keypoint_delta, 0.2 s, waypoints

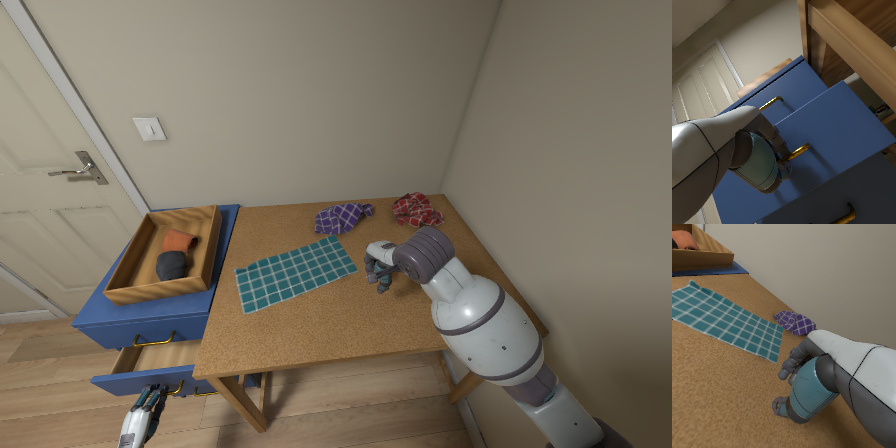R 114 575 420, 0 100 0, -26 0 97, 31, tips 21 33 153, 30 84 155, 6 84 154. L -563 958 244, -9 59 81, 5 81 -58, 5, tips 22 -51 149, 30 -76 154, 6 -77 154. Base. Head -6 41. Camera 1506, 0 66 75, 100 0 0

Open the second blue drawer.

R499500500500499504502500495t500501500i500500500m500500500 L502502470502496503502504497t501489496i499515495m500507497 B500500500
